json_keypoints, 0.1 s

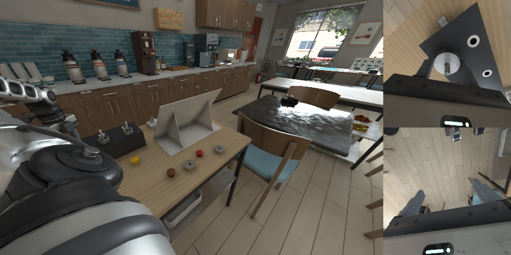R 311 -256 445, 0 0 -100, 0 100 0, 110. L 4 696 133, 0 0 -100, 73 68 0, 55. Base. Head 48 32. Camera 100 66 480, 57 63 -54, 74 -67 0
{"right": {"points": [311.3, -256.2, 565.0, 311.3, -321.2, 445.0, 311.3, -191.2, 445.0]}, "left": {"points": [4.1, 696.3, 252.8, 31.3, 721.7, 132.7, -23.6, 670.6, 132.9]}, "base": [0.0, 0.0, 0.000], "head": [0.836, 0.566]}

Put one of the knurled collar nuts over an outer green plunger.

{"right": {"points": [311.4, -256.5, 565.0, 311.4, -321.4, 444.9, 311.4, -191.4, 445.0]}, "left": {"points": [4.0, 696.1, 249.9, 27.4, 718.2, 129.9, -20.0, 674.0, 130.0]}, "head": [0.833, 0.566]}
